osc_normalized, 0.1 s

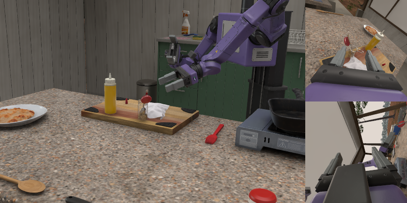R 460 37 278, 45 77 46, 23 40 -89, 94. L 580 339 168, 94 3 -35, 11 -97 20, 60. Camera 991 1612 470, -26 -93 -27, -96 27 2

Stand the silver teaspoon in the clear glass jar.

[0.000, 0.000, 0.000, 0.000, 0.000, 0.000, -1.00, 0.000, 0.000, 0.000, 0.000, 0.000, 0.000, -0.27]
